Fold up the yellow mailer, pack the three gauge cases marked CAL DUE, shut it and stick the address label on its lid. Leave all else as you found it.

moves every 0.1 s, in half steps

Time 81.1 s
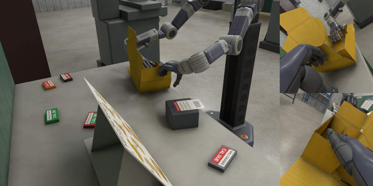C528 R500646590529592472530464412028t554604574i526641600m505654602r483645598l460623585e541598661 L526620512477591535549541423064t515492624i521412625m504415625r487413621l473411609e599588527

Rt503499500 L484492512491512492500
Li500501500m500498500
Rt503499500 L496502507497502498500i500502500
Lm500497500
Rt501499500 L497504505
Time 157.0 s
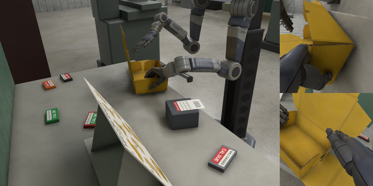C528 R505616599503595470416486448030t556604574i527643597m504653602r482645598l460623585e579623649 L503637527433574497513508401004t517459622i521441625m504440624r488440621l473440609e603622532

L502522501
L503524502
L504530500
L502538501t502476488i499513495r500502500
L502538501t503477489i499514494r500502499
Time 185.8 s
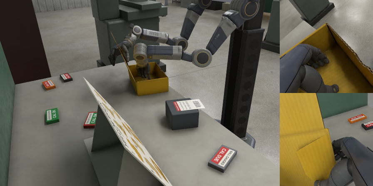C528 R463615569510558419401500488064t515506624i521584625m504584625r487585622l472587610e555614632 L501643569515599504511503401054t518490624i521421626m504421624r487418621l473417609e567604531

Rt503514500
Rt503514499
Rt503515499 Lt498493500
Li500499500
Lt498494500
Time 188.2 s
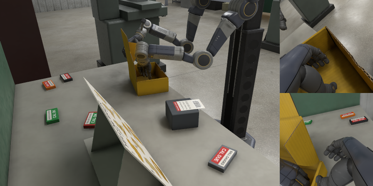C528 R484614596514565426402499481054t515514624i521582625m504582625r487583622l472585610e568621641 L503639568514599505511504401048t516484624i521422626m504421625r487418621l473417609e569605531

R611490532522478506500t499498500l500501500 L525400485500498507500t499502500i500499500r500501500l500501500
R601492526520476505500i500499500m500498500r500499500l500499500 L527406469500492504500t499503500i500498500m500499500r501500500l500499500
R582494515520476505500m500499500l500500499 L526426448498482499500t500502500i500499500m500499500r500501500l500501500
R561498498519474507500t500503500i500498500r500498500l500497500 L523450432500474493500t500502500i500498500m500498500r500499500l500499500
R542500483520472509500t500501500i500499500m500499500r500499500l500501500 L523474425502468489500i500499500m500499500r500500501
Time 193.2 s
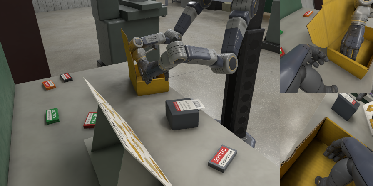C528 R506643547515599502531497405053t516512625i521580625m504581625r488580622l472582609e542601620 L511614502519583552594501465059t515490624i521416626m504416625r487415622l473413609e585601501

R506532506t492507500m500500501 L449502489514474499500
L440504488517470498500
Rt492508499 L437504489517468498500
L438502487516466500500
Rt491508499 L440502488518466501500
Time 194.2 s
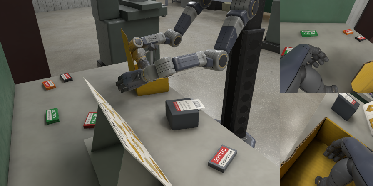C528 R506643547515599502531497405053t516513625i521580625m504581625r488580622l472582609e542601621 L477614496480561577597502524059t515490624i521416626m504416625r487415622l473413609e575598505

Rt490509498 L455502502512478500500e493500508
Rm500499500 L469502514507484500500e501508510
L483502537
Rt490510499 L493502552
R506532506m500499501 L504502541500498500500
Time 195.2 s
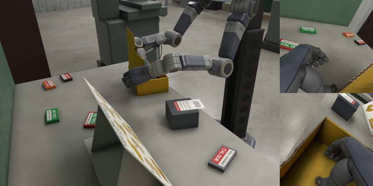C528 R506643547515599502531497405053t516512624i521580625m504581625r488580622l472582609e542601621 L485614511472558577594501534057t514488624i521416626m504416625r487415622l473413609e586611516

Rm500498501 L542500564
Rm501498500 L517502575t502505501
L486502575t502506501
Rt489512498 L459502566t503506501
L435502544t503504500
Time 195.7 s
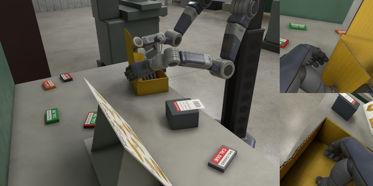C528 R506643547515599502531497405052t515513625i521580625m504580625r488580622l472582609e542601621 L483614529473558577594500533062t513492625i521416625m504416625r487415622l473413609e590616523

L425502521t504502500
L432502505
Rt490511498 L447502495t503498500
L470500492t503496500
Lt503493500
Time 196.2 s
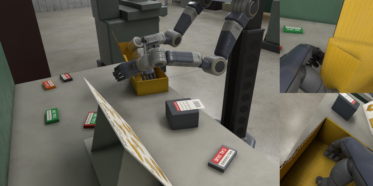C528 R506643547515599502531497405052t515513624i521580625m504580625r488580622l472582609e542601621 L471615530473558577594500533068t515498624i521416626m504416625r487415622l473413609e580610521

Lt503491500
Rm500499501 Lt503490500
Lt503489500
Lt503489501
Lt503488501
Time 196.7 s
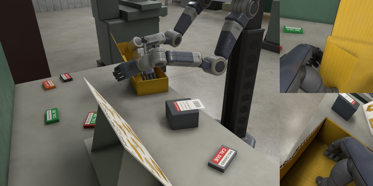C528 R506643547515599502531497405052t515513624i521580625m504580625r488580622l472582609e542601621 L471614530473558577594500533064t515495624i521416625m504416625r487415622l473413609e580610521

Lt502488500
Rm499499500 Lt502488500
Rt492510499 Lt502489500
Lt502489500
Rt494509499
Rt494508499
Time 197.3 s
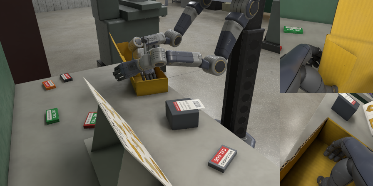C528 R506643547515599502531497405050t512515624i521580625m503580625r488580622l472582609e542601621 L471614530473558577594500533060t515491625i521416626m504416625r487415622l473413609e580610521

Rt495508499m501500501 Lt502490499
Rt495507500
Rt496507500
hold
Rt496506500 L499500495
Rt497506500 L516500488
Rt497505500 L536500477
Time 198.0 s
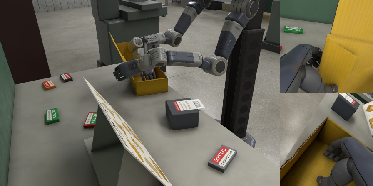C528 R506643547515599501531497405050t513516624i521580625m504580626r488580622l472582609e542601621 L471614530473558577594500533058t516489624i521416626m504416625r487415622l473413609e581611521

L557502457t500493500
Rt497504500 L568502438t499497500e542514487
L568500426495502497500t498500500e535508479
Rt498504500m500501500 L564500426487502495500t498506500
Rt498503500 L563498444477500491500t498508500
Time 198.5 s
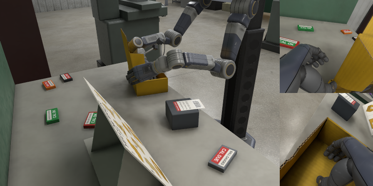C528 R506643547515599502531497405050t514515624i521580625m504579625r488580622l472582609e542601621 L489614514473561574594500533053t516484624i521416626m504416625r487415622l473413609e590614518

L561496466469500489500
Rt498503500m499501500 L549498482474502489500
Rm499502500 L534500490482502492500
Rt499502500 L516500493490500497500
hold
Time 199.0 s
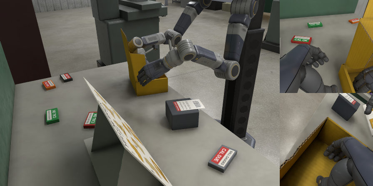C528 R506643547515599502531497405050t514515624i521580625m504580625r488580622l472582609e542601620 L501614508478576561594500534059t515490624i521416626m504416625r487415622l473413609e595615517

hold
R509530505498500496500t499502501
R510516503496502507500t499501501
R511502502494504518500t499500501i500501500m499503501r500501500l500501500
R506492501495514520500
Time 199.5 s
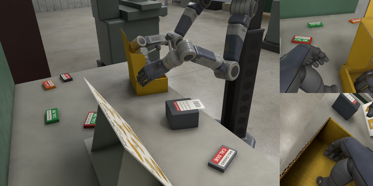C528 R506643546505600501529499404052t513514625i521580625m503582625r488581622l472583609e545604623 L500615507478576561594500533059t515490624i521416625m504416625r487415622l473413609e595615517

R502484504495526516500t501499500i500502500m500503501r500502500l500502500
R500484507498532508500t501498500m501500500
R498494508499534502500t502497500i500502500m501500500r500502500l501502500
R496500507498536499500
R497500505500538500500t501497500i500502500m500501500r500502500
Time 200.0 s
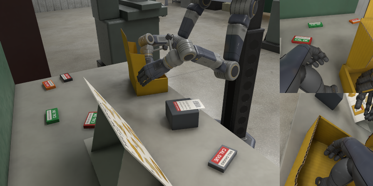C528 R505641547500600499498499400057t515512625i521583625m504583626r488583622l473586609e552611627 L501614507478576561594500534059t515490624i521416625m504416625r487415622l473413609e595615517

R497500505500536500500i500501500
R497500505500536500500i500502500m500502500r500502500l500501500
R498500508500536500500i500501500
R498500508500536500500t500498500i500502500r500502500l500502500
R497500505500536500500i500501500
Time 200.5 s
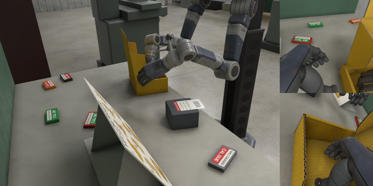C528 R504641548500600499464499407061t515509625i521585625m504585626r488586622l473588609e558615629 L501614507478576561594500533059t515490624i521416625m504416625r487415622l473413609e595615517

R497500505500536500500t500498500i500502500m500501500l500501500
R497500505500536500500i500501500
R497500505502536501500t500498500i500502500m500502500r500502500l500501500
R496500507502538501500i500501500
R496500507500536500500t500498500i500502500m500502500l500502500
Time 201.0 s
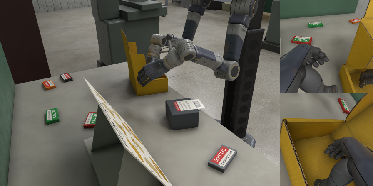C528 R502641550500600499434499425065t515507625i521587625m504587626r488588622l472589609e562617629 L501614507478576561594500534059t515490624i521416626m504416625r487415622l473413609e595615517

R497500505500536500500i500501500
R497500505500536500500t500498500i500502500m500502500r500502500
R497500505500536500500i500501500l500502499
R499500506500536500500t500498500i500502500m500502500l500503499
R496500507502536501500i500501500
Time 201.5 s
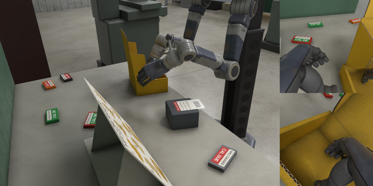C528 R501642551500600499412500452070t515505625i521589625m504589626r488589622l473589609e564617627 L501614507478576561594500534059t515490624i521416626m504416625r487415622l473413609e595615517

R496500507502536501500t500498500i500502500m500502500r500502500l499504499
R492500507500538500500i500501500
R487500506500536500500
R470500499500524500500
R448498493500512500500
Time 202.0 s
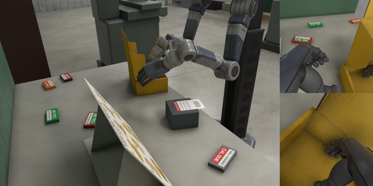C528 R496642551500600500402500479073t515503625i521590625m504590626r488591622l472592608e563614622 L501614507478576561594500534059t515490624i521416626m504416625r487415622l473413609e595615517

R436498491
R432498490500502500500
R430498489
R430498489
R432498490
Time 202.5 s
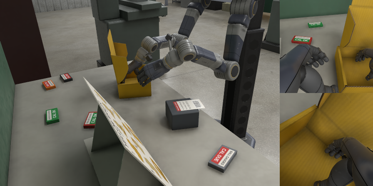C528 R476642547500600501402501481073t515503625i521590625m504590626r488591622l472592608e552605614 L501614507478576561594500534059t515490624i521416626m504416625r487415622l473413609e595615517

R436498491
R456498493
R476498498
R490498501
hold
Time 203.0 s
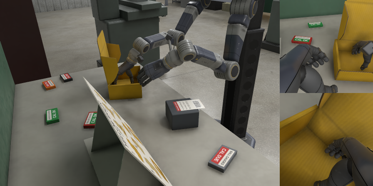C528 R467642545500600500402500480073t515503625i521590625m504590626r488591622l472592608e546597610 L501614507478576561594500534059t515490624i521416626m504416625r487415622l473413609e595615517

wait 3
R502498504
R504498505
R504498505
hold
R502498504
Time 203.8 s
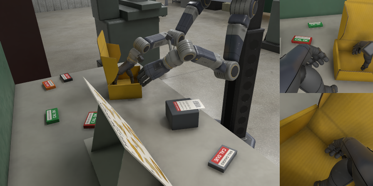C528 R468642546500600500402500481073t515503625i521590625m504591626r488591622l472592608e546598610 L501614507478576561594500534059t515490624i521416625m504416625r487415622l473413609e595615517

hold
R502494504i500499500 L505498499t500501500i500499500r500499500
R504476505t500504500i500497500m500498499 L513496485
R507456508499500502500t500501500i500499500m500499500 L524496467498498499500t500502500i500499500m500499500r500499500l500499500
R514430515498498503500t500499500i500502500m500501500 L536494449499488497500i500499500r500499500
R525412524500498504500 L542492439499478495500i500499500m500498500r500499500l500499500
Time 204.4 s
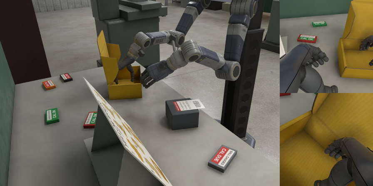C528 R469633547499600499402498480070t515505625i521589626m504590625r488591622l472592608e546599612 L505614500477577560593499537062t515492624i521415626m504415625r487414622l473412609e597615516

R538410538500498504500 L543492442498472492500m500499500
R547418550l500501500 L539494449498466492500t500501500i500499500m500499500r500499500l500499500
R555432564501498503500 L537494452499464490500
R561446575500498504500 L534494453499466490500t500501500i500499500m500499500r500499500l500499500
R562462584 L535494451498466492500i500499500r500499500
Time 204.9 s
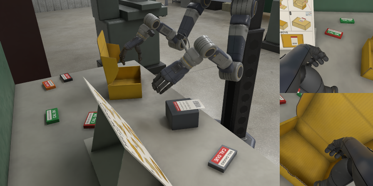C528 R481612562494600498403493479073t515503625i521591625m504591625r488591622l472592608e551607619 L515613485466580550577493564064t515492624i521414626m504414625r487413622l473411609e600617517

R554476594501498503500 L535494451498464492500t500502500i500499500m500499500r500499500
R536490602501498503500 L535494451497464489500i500499500m500499500r500499500
R517500607501498503500 L535494451497466489500i500499500m500499500r500499500l500499500
R494506610501498503500 L534494453498466492500i500499500m500499500
R483506608500498504500 L534494453498464492500t500501500i500499500m500499500r500499500
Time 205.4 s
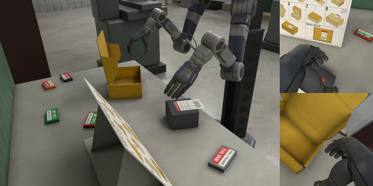C528 R488610589490599498403490477073t515503625i521591625m504591625r488591622l472592608e560617632 L525612470458584536550489586067t515494624i521413626m504412625r487412622l473411609e601617517

R495502608 L535496451498464492500i500499500m500499500e504496489
R516498609498500503500t500499500i500501500m500501500r500501500 L535494451496466491500t500501500i500499500m500499500r500499500l499498499
R537496604500498504500 L535494451497466489500i500499500m500499500r500499500
R550496598500498504500 L533494452499464490500t500501500i500499500m500499500r500498500
R557498593 L533496452498464492500i500499500m500499500r500499500
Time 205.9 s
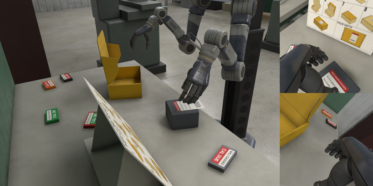C528 R493610617486599496404485476075t515502625i521592626m504592625r487592622l472592608e571622642 L534611456457588520518487598069t515495624i521411626m504411625r487411622l473412610e601615513

R560500588501500503500 L534498450498464492500t500502500i500499500m500499500r500499500l499496499
R553500572501498503500 L535500451499464490500i500499500m500499500
R543500553499498502500 L533498452496466491500i500499500m500499500r500499500l500496499
R527502529 L533498452496466491500m500499500l500498499
R511502513500500500500 L534500450499464490500t500501500i500499500m500499500r500499500l500498499
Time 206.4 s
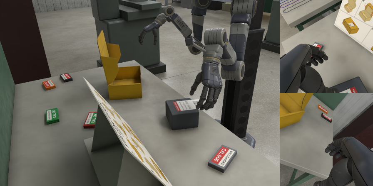C528 R505610634484599496405483475075t515502625i521592626m504592625r487592622l472592608e584624646 L543611441460592504484489598072t515497624i521410626m504410625r487409622l473409609e599613509

L534502450499464490500m500499500
L531502451496464491500i500499500m500499500r500499500
L533502452496464491500i500499500m500499500e495482476
L533504452498466492500t500501500i500499500m500499500r500498500l499496499
L533508452498466492500i500499500m500499500
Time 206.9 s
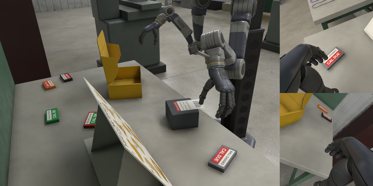C528 R505610635484599496405483475075t515502625i521592626m504592625r487592622l472592608e585624646 L552612426469595490451493587074t515498624i521409626m504408625r487408622l473409609e597608503

L530512453498464492500t500502500i500499500m500499500
L530516453499464490500
L529522454497466489500
L529534459497474494500
L526544464498482496500
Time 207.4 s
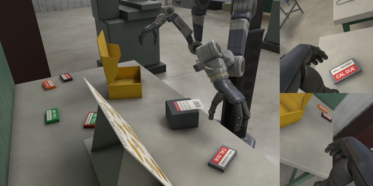C528 R505610635484599496405483475075t515502625i521592626m504592625r487592622l472592608e585624646 L561619413481597482426499568077t515499624i521408626m504408625r487407622l472406607e594603498

L518542476499490497500
L509534489
L504520498
hold
hold
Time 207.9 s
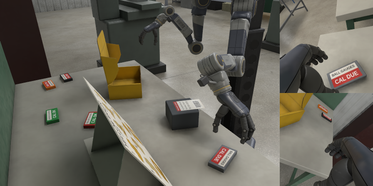C528 R505610635484599496405483475075t515502625i521592626m504592625r487592622l472592608e585624646 L563626409484597481423500564077t515499624i521408626m504408625r487407622l472406607e594603498

hold
hold
hold
L502496504
L504494505
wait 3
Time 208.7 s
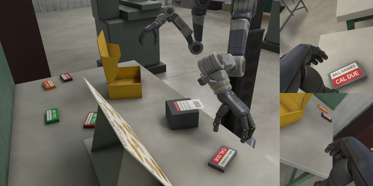C528 R505610635484599496405483475075t515502625i521592626m504592625r487592622l472592608e585624646 L564626410484597481424500564077t515499624i521408626m504408625r487407622l472406607e594603498

L492512491
L483526478t500499500r500501500
L474538469
L471546467t500497500i500502500m500502500r500503500l500502501
L479548476t501494501
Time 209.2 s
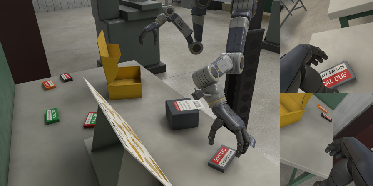C528 R505610635484599496405483475075t515502625i521592626m504592625r487592622l472592608e585624646 L558636402484597481424500564074t515497624i521409626m504409625r487409622l472407608e591598495

L490542490t500496500m500503500r500503500
L497534498t500494500i500502500r500503500l500503501
L500526500t501485499i500507500m500504500
L502516501t500498500i500501500m500501500
Lt500505500i500501500m500501500
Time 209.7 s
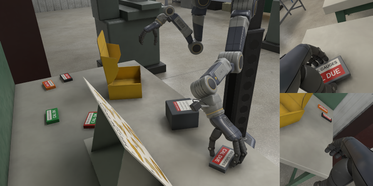C528 R505610635484599496405483475075t515502625i521592626m504592625r487592622l472592608e585624646 L557643401484597480424500564060t515487624i521413626m504412625r487412622l472410609e589597494

L502500504
Lt500502500i500503500m500503500r500503500l500502500
Lt500494500i500501500m500501500
Lt501485499i500504500m500503500
Lt501478498i500508500m500505500
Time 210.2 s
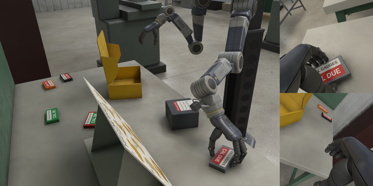C528 R505610635484599496405483475075t515502625i521592626m504592625r487592622l472592608e585624646 L557643401484597480424500565054t516484624i521416626m504415625r488413621l472412609e589597494

Lt500502500i500503500m500504500r500504500l500503500
hold
Lt499500500i500501500m500501500r500504500l500504500
Lt500489499i500504500m500502500r500505500l500503500
Lt501478496i500509499m500504499
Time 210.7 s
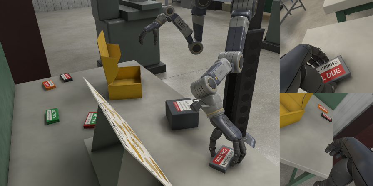C528 R505610635484599496405483475075t515502625i521592626m504592625r487592622l472592608e585624646 L557643401484597480424500565051t515483624i521417626m504417625r488417621l473418609e589597494

Lt502473494i500513499m500507499l500502500
Lt502473493i499515498m500508498r500504500
Lt502470492i499517498m500509499r500505500l500502500
Lt502468490i499519497m500511498l500503500
Lt502467490i500520497
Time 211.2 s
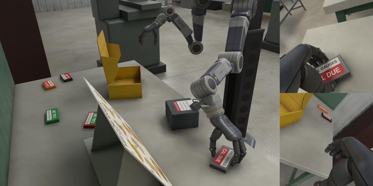C528 R505610635484599496405483475075t515502625i521592626m504592625r487592622l472592608e585624646 L557643401484597480424500565048t516481624i520418626m504418625r488418621l472419609e589597494

Lr500505500
L501500503499500502500
hold
hold
L499480506499508502500
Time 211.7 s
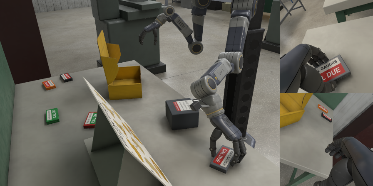C528 R505610635484599496405483475075t515502625i521592626m504592625r487592622l472592608e585624646 L557643401484597480424500565048t516481624i521418625m504418625r488418621l472419609e590597494

L496458511501514503500
L489432523500522500500
L479418541500532500500
L469418558500536500500t500468490i500519497m501510498r500505499l501503500e515524518
R502500504 L464428569500536500500e512522519
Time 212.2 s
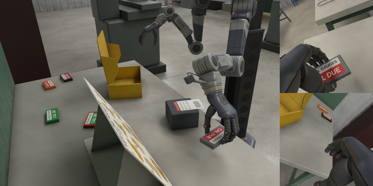C528 R505610635484599496405483475075t515502625i521592626m504592625r487592622l472592608e585624646 L551625412479597485444500583048t516481624i521418625m504418625r487419621l473420609e593603499

L459440578500536500500e508520523
L455448585500538500500e503518523
L453456589500538500500
L452462590500538500500t499468491i500517498l500501500
L451466592502538501500
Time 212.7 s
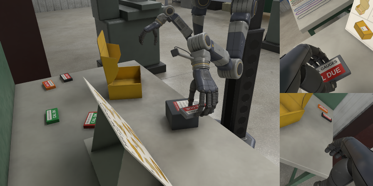C528 R505610635484599496405483475075t515502625i521592626m504592625r487592622l472592608e585624646 L538613435475597493476501597048t516481624i521418625m504418625r487419621l473420609e594609505

L450472594502536501500
L450476594500536500500t499470491m500509499
L452480595500538500500
L451484596500538500500e496504511
L451486596500536500500t499471492i500515498m501508498r501504500
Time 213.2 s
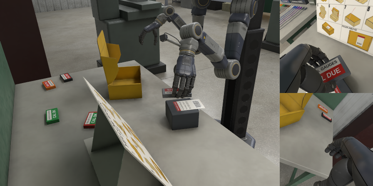C528 R505610635484599496405483475075t515502625i521592626m504592625r487592622l472592608e585624646 L524608461474597502511501599048t515482624i521418625m504418625r487419621l473420609e593611511

L452488595502536501500
L450490594502536501500
L450492594500536500500
L450496594500538500500
L450498594500538500500
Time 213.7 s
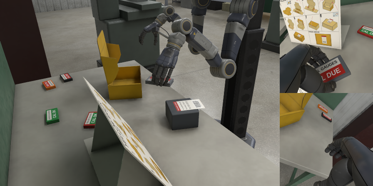C528 R505610635484599496405483475075t515502625i521592626m504592625r487592622l472592608e585624646 L509607487477597511544500590048t515482624i521418625m504418625r488418621l473419609e589612515

L450498594500536500500e481494505
L450500594502536501500
L449502593502536501500
L448506594500536500500
L449508593500536500500
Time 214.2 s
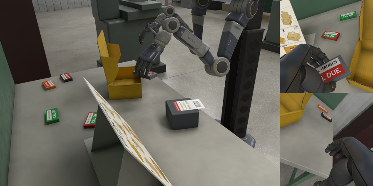C528 R505610635484599496405483475075t515502625i521592626m504592625r487592622l472592608e585624646 L495609513482597518572500569048t515482624i521418625m504418625r488418621l473419609e583610517

L448510590500536500500
L446514589502536501500
L444520588501538503500e473484507
L444526585499538502500
L446540577500536500500
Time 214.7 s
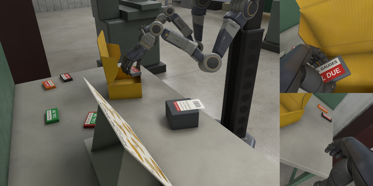C528 R505610635484599496405483475075t515502625i521592626m504592625r487592622l472592608e585624646 L479615537490597523592500540048t515482624i521418625m504418625r488418621l473419609e575606520

L449554568502534501500
L459568550501534503500
L469576533501532503500
L484570516501524503500
L493556505501518503500
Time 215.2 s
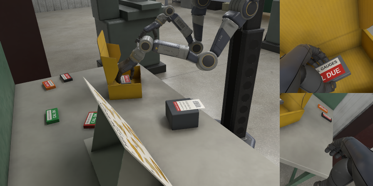C528 R505610635484599496405483475075t515502625i521592626m504592625r487592622l472592608e585624646 L470633547497597526599500512048t515482624i521418625m504418625r488418621l473419609e572605523

L497548501500514500500
L500542500500512500500
L500530500499510502500
L501520498499506502500t500477495i500512499m500506499r500503500
Lt500492499i500504500m500502500r500501500l500501500
